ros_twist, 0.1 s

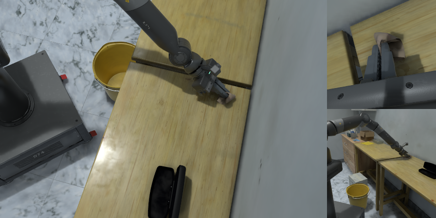R 723 -564 707, 46 -65 -61, -82 -58 0, 3. Camera 271 -885 1700, 22 34 -91, 86 -50 2

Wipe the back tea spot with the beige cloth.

twist: {linear: {x: 0.066, y: 0.033, z: -0.004}, angular: {x: 0.00, y: 0.00, z: 0.00}}
gripper: {position: 0.000}
